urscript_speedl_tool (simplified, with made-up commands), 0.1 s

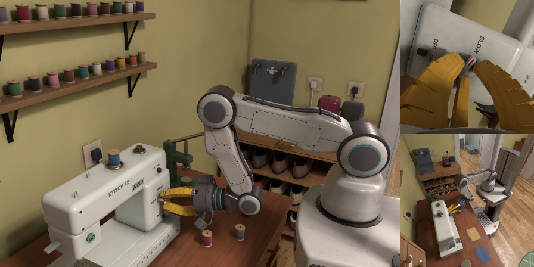R -93 549 847, -95 15 26, -27 -81 -53, 17. Camera 702, 0 38 92, 100 -1 0

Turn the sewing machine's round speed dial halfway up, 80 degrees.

speedl(in_tool([-0.001, -0.001, 0.000, 0.02, 0.02, 0.69]), a=5)
rq_move(228)
